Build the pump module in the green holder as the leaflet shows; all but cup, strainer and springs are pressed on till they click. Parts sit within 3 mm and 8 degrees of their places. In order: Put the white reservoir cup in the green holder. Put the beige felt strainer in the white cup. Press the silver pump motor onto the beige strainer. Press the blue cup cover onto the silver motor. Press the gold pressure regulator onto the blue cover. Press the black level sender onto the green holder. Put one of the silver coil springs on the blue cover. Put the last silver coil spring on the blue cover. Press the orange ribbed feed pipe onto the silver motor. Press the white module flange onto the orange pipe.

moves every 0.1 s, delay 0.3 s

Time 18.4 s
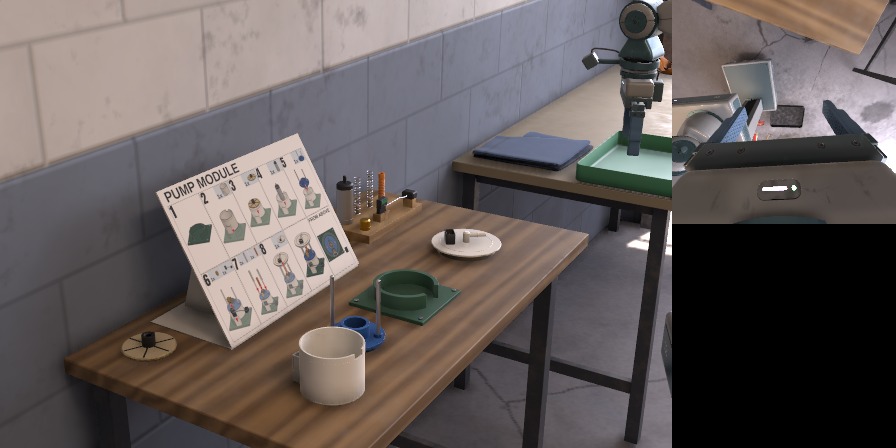C522 R635629668500600501520499598110e699564607

hold
B503500503
B510500512
B520500526
B531501541
R497500500 B540502553
B549503563
R498500499 B555504569
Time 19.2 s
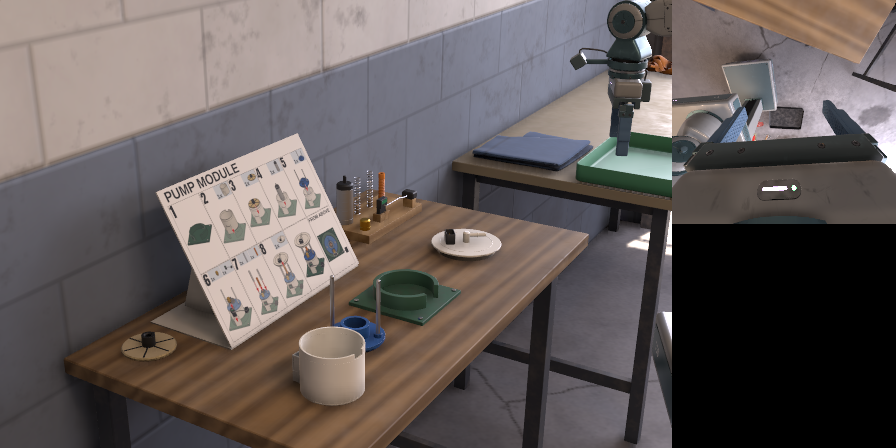C522 R626629667499600501516499599110e695564608

B561504575
B564505580
B567505583
B566505584
B565505579
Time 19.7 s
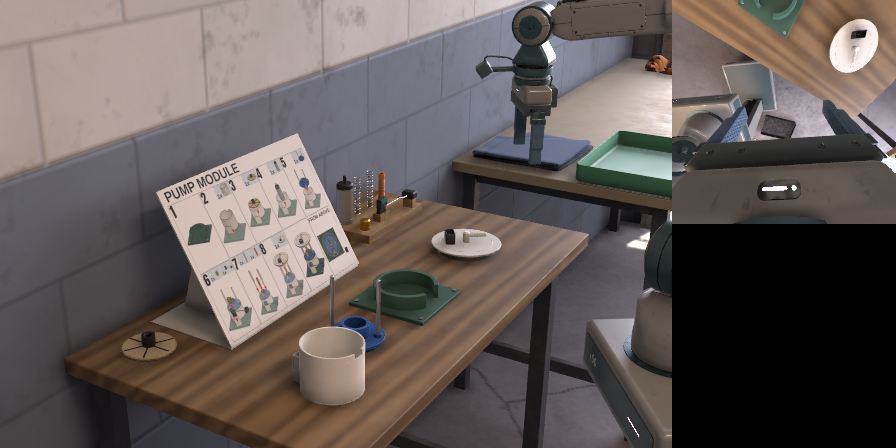C522 R579629654499600500492500600110e662564613

B561505576
B556504569
B549503560
B541502549
B532502539
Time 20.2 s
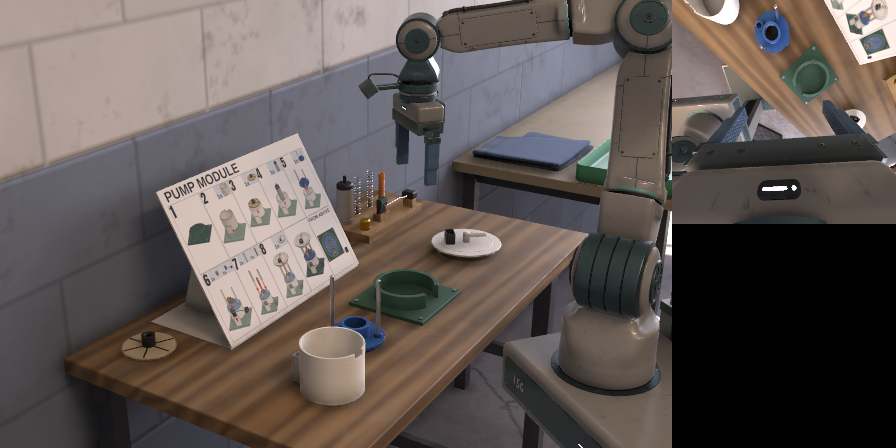C522 R528629625499600500464500593110e618564609

R501500501 B521501526
B511501513
R502500502
hold
hold
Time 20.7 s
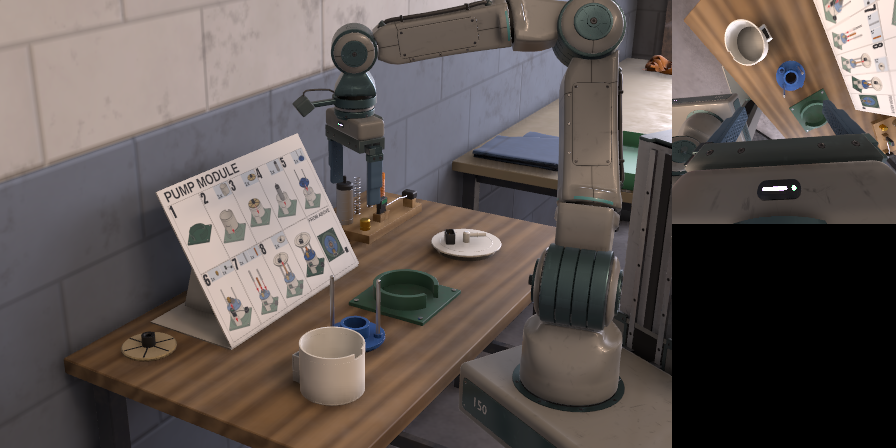C522 R505629605500600500451499587110e594564601

hold
R500503497500498500496 B500500500
R501508492500494500487
R502515485500489500500
R502521479500484500489
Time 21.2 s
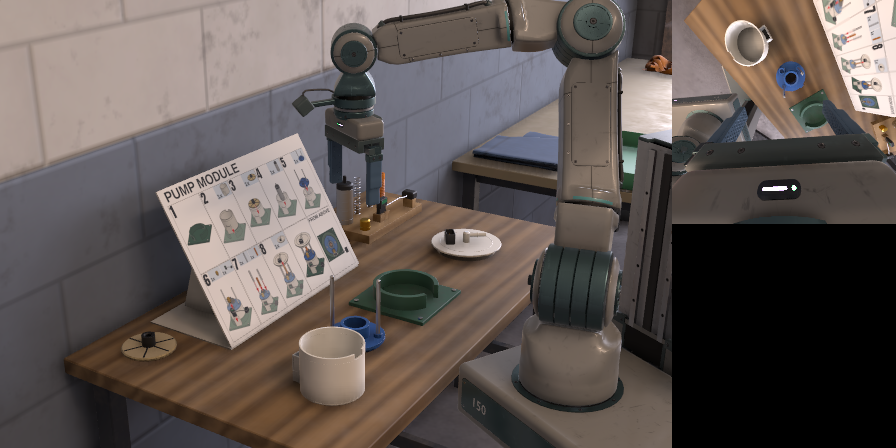C522 R505629605499600500451499587108e593564601

R503526475500481500500
R503528473500480500489
R504528472500479500500
R504528473500479499489
R503528472499479499500e489508513
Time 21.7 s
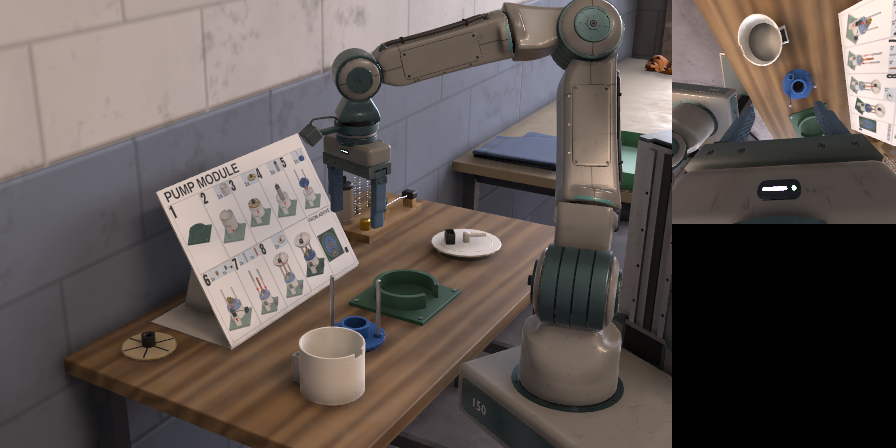C522 R506639596499600500432499573075e593566604

R503528473499480500489e487508513
R503528473500480500500e485507512
R504529473500479500490e482506509
R503530473500480500500e480506507
R503529476499482500497
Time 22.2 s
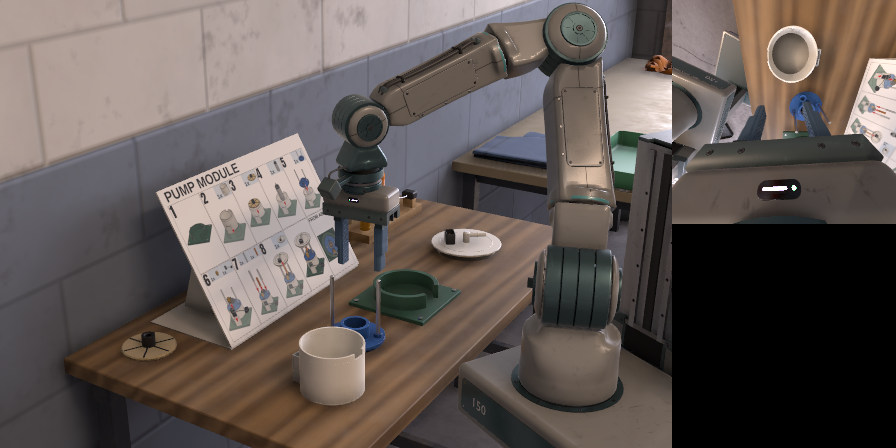C522 R508653582500600500410500544053e589569609

R502523482499487500500
R501517489500492500500
R501509496
R501504498500499500500
hold
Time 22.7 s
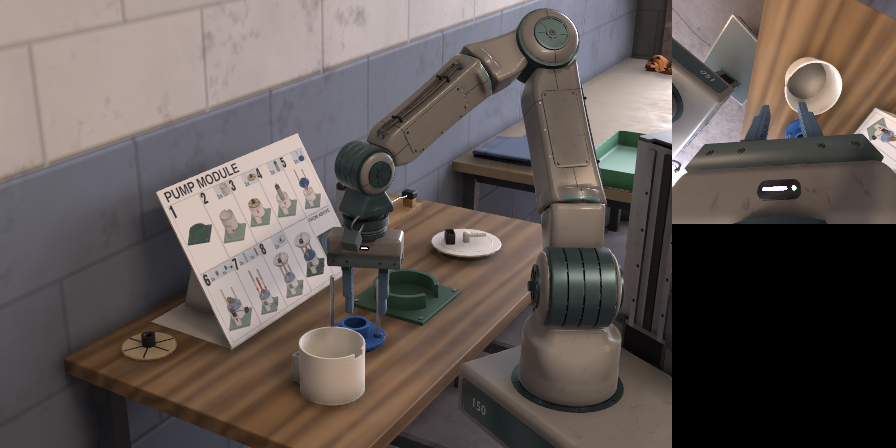C522 R509667571500600500401500516040e579572613

hold
hold
R499504501500499500500
R498510502
R497521502500498500500
R497529502500498501500
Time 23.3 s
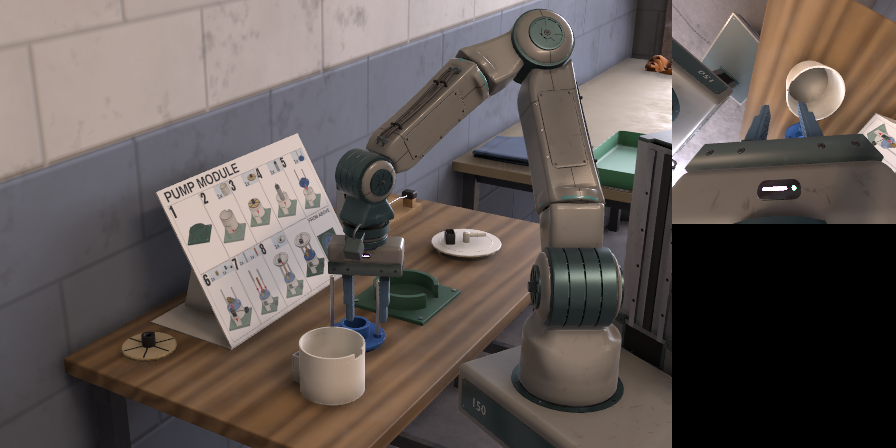C522 R510669570500600500401500514040e577572612

R498533502
R499531501500499500500
R500524500
R500516500
R501508500
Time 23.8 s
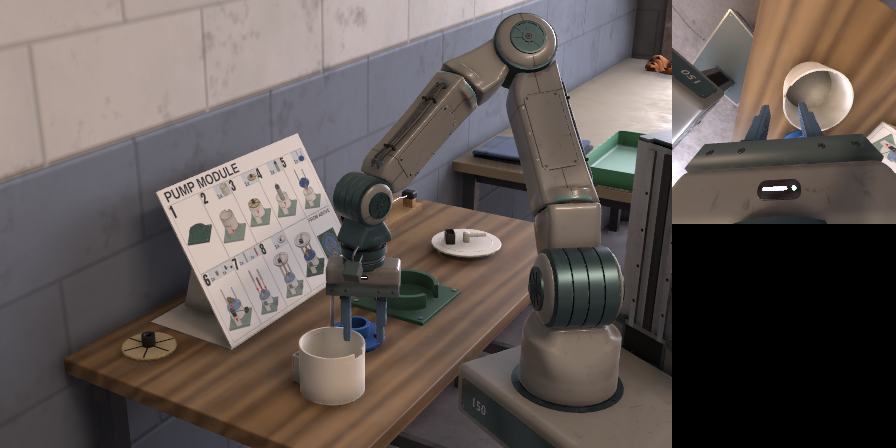C522 R509680571500600500401500511040e570574614

hold
hold
hold
R500499500500500500460
hold
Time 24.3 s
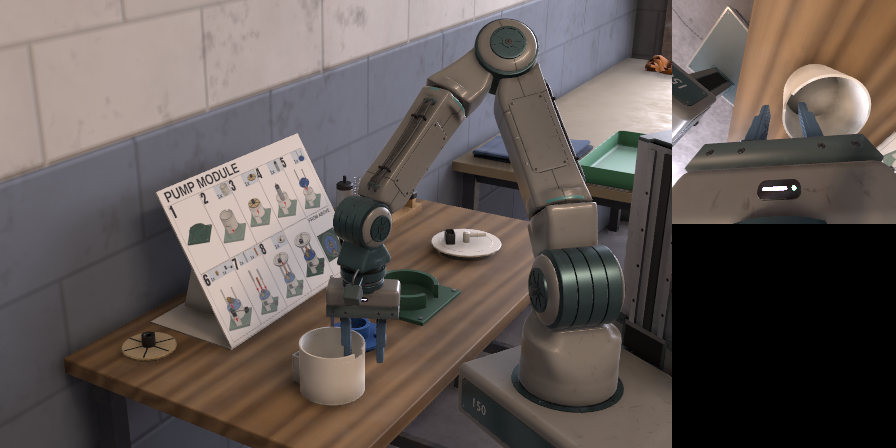C522 R509687571500600500401500511040e565576614

hold
hold
R500497500
R500490500
R499477500
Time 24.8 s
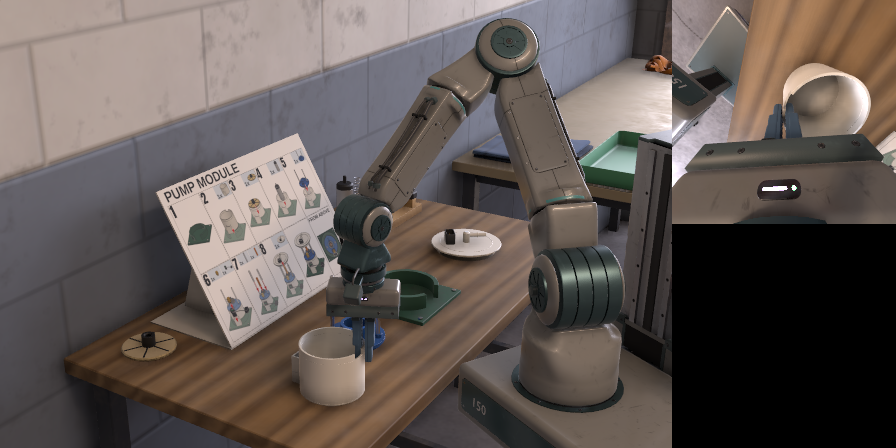C522 R509687571500600500401500511004e565576614

R499462500e525492497
R500450502500502500500e532491497
R500444506500506500500e534492496
R499445511500510500500
R498449515500515500500
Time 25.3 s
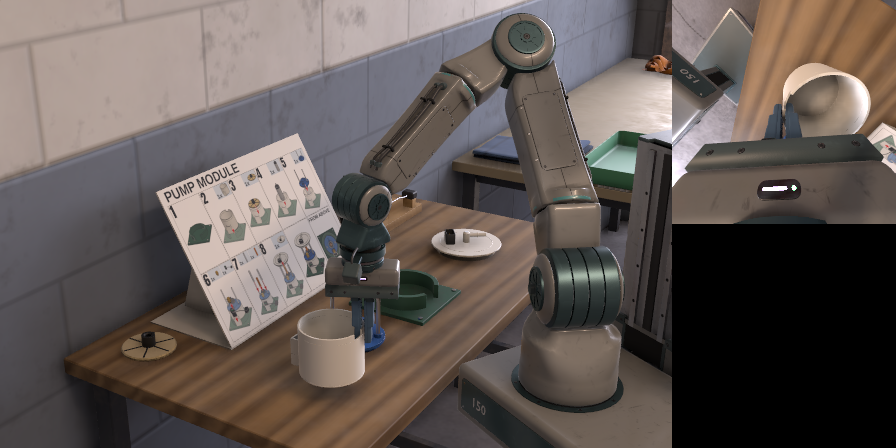C522 R508676571500600500401500511004e571574613

R498458519500519500500
R498468521500520500500
R498478522500520500500
R498485522500520500500e511495493
R499490522501521500500e508495493
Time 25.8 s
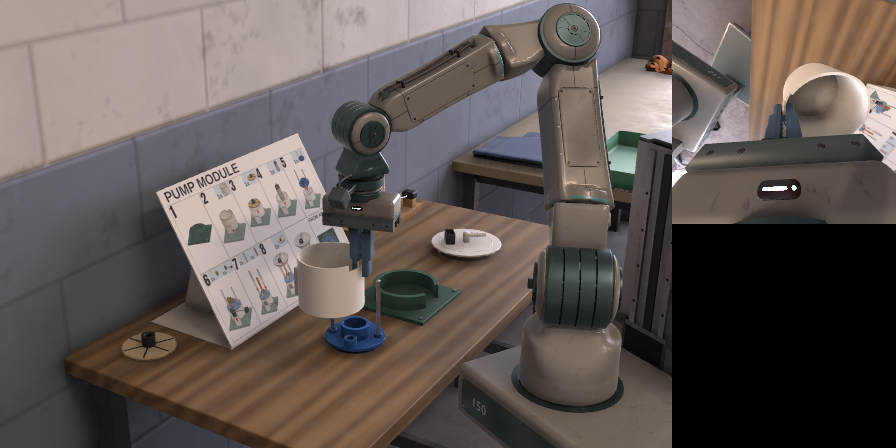C522 R508651578500600500406500534004e586570610

R499493521501521500500e507495492
R498495521500520501500e505494490
R498498521500520501500e504495490
R499499522501520500500e502494490
R499500521501520500500
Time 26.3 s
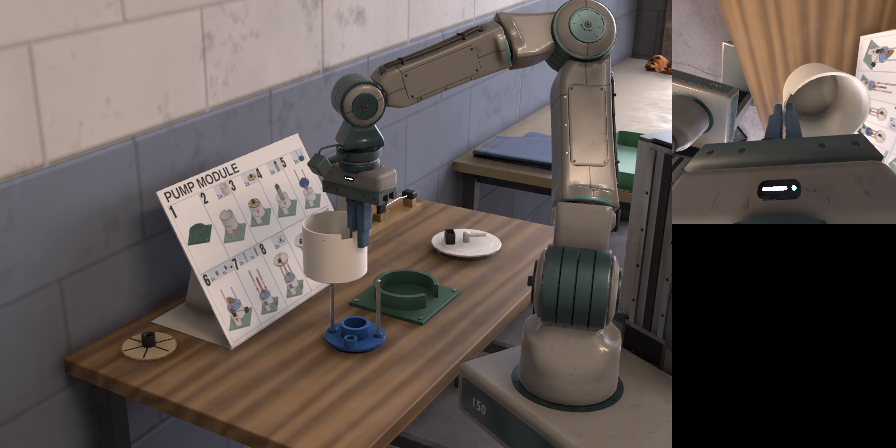C522 R507645589500600500424500565004e591567606

R499500521500520500500
R500502521500521501500
R500502520501521501500
R500502520501520500500
R500503519501520500500
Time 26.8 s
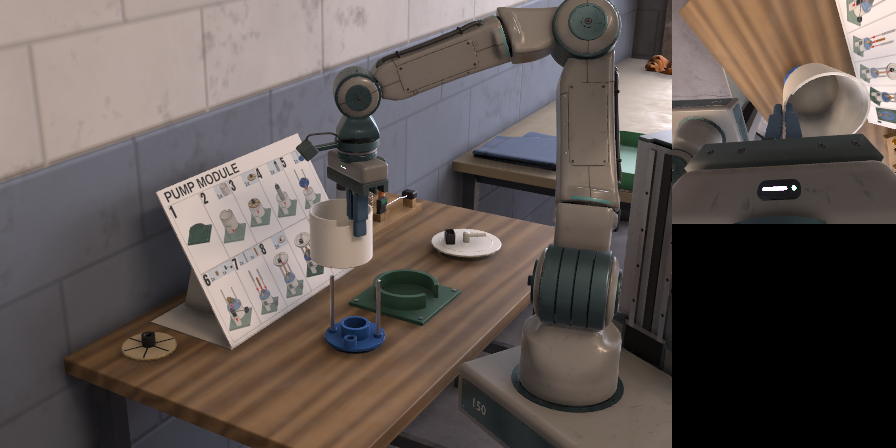C522 R506645600500600499451501587004e592564601

R501504520500520500500
R502504519500520501500
R502504519500520501500
R502505519501520500500
R502505519501520500500
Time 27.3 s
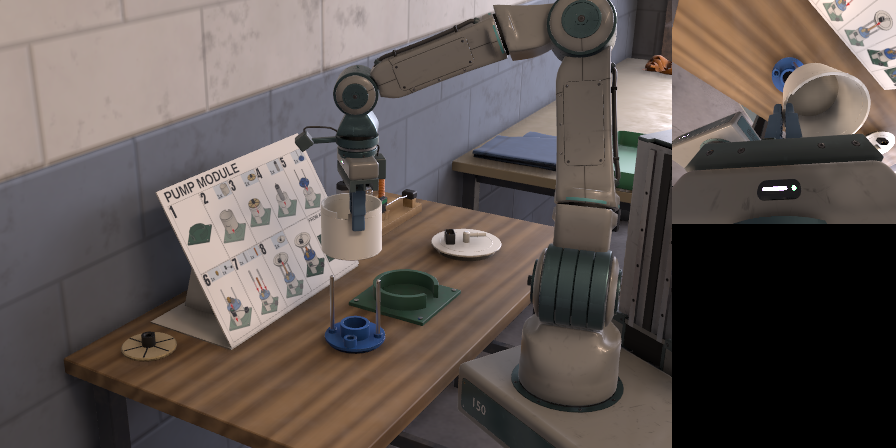C522 R507647610500600500485500599004e590562597

R503506519501520500500
R503506519500520500500
R503507518500520500500
R503508517500520500500
R505508517501521500500
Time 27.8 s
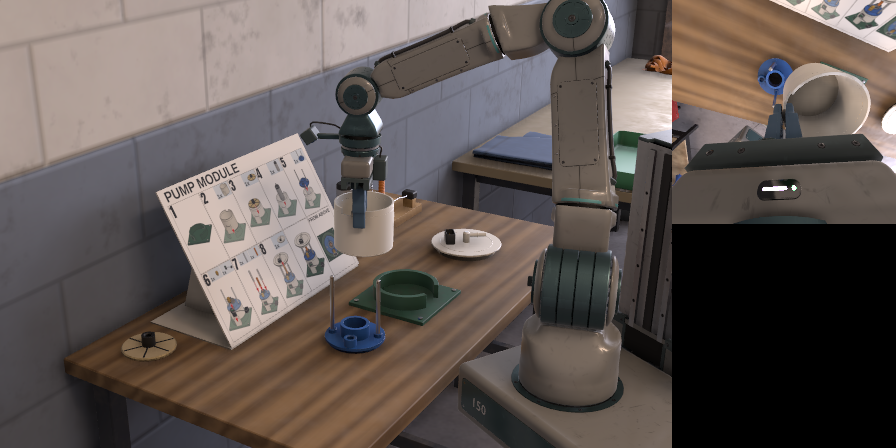C522 R508650619499600500520500598004e588561596

R505508517501521500500
R505509517501520500500
R505510517500520500500
R505511517500520500500
R506511517500520500500
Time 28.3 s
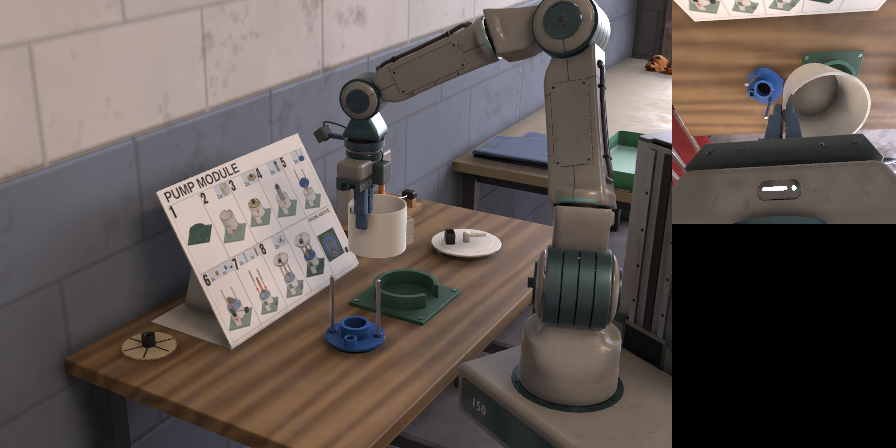C522 R510654628499600500553500585004e586562597

R506512516501520500500
R506512516501520500500
R506512516500520500500
R507512516500520500500
R507512516500521500500
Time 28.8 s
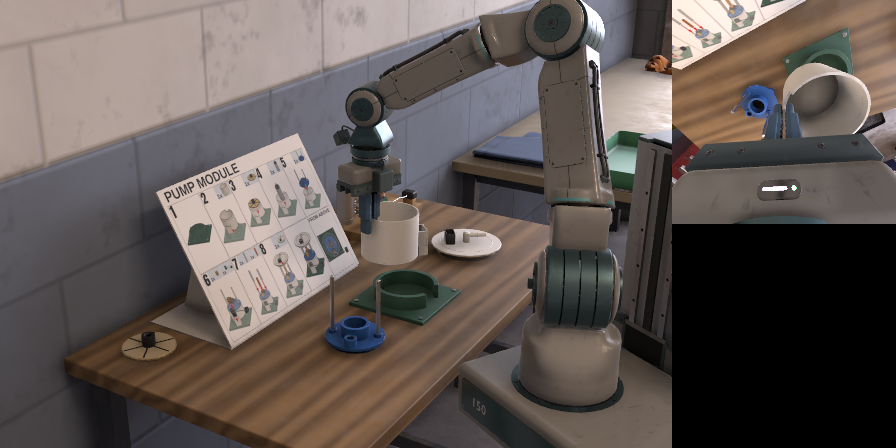C522 R512660636499600500579501561004e585564600

R507513516500521500500
R506513516500520500500
R506514516500520500500e501509514
R506514515500519500500e503511516
R507515515500518500500e505512517
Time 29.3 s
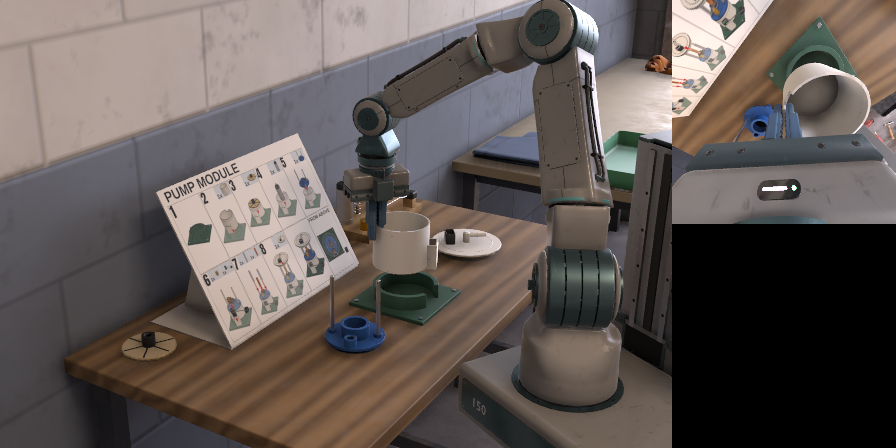C522 R515667645499600500596501529004e583566604

R505514512501515500500e503510514
R503512508501511500500e500507510
R502508504500506500500e498504505
hold
hold
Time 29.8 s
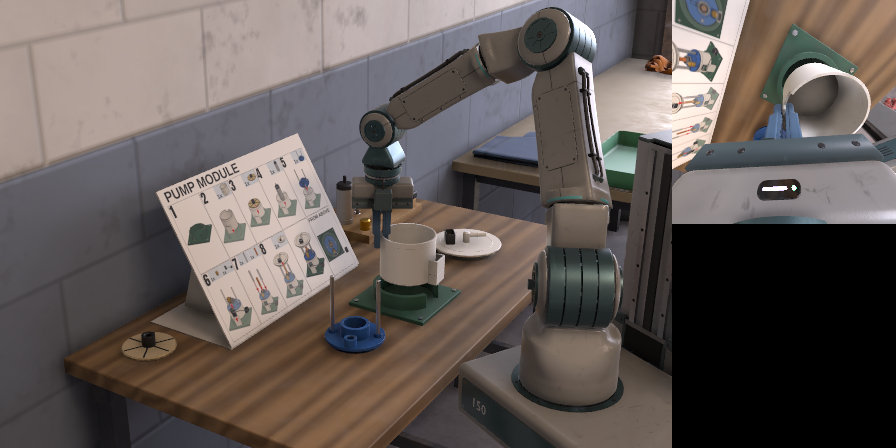C522 R518674652498600500600502499004e585571612

R500499499500500499500
hold
hold
hold
R500501501
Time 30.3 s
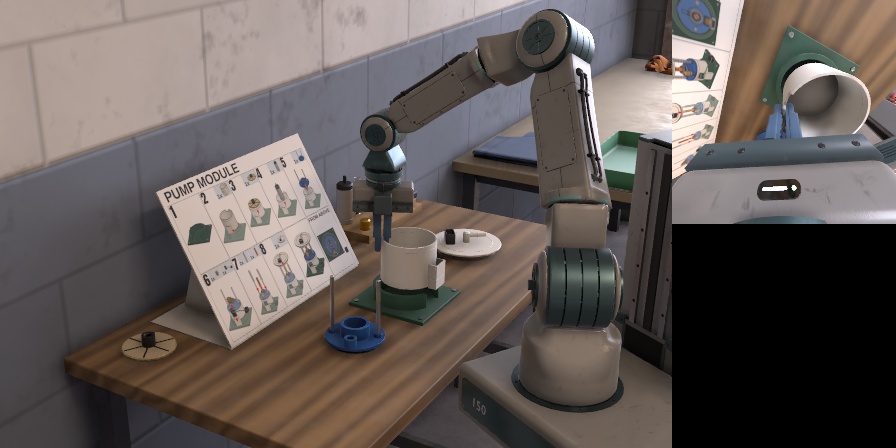C522 R518675652499600500600501495004e584572613

R499502502500501500500
R498504502
R497504502500501499500e500506508
R497504502500501499500e502508510
R498504502e503508509
R499505501500501500500
